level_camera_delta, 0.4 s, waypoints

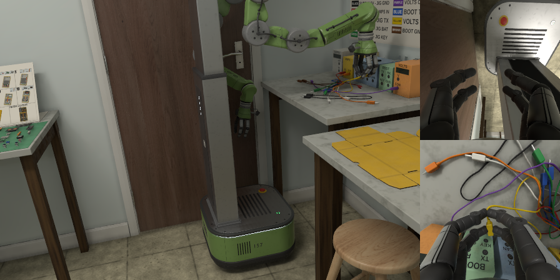R 635 370 1619, 0 100 1, -46 -1 89, 0, tips 19 -9 144, 18 0 144, -18 11 145, -18 -11 146. L 96 705 1959, -24 97 -5, 19 0 -98, 50, tips 18 33 146, 18 -33 146, -18 -33 146, -18 33 146. Base. Camera 1305, -4 35 94, 99 10 0

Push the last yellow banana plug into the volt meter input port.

R537501420500529500500t499524486i500466474m500461473r500540473 L500500500500500500501t500500500i500500501m500500501r500500501 B500500500
